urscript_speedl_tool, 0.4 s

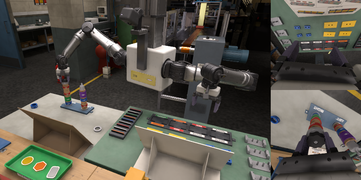R -575 611 1416, 0 100 0, 98 0 18, 47. L 347 460 780, 0 100 0, -80 0 60, 94. Base. Camera 865, 1 44 90, 100 -2 0

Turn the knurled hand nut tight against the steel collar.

speedl(in_tool([0.001, 0.002, -0.002, 0.01, 0.02, 0.58]), a=5) # right
rq_move(163) # right
speedl(in_tool([0.000, 0.000, 0.000, 0.00, 0.00, 0.00]), a=5) # left
rq_move(0) # left
set_base([0.000, 0.000, 0.000])
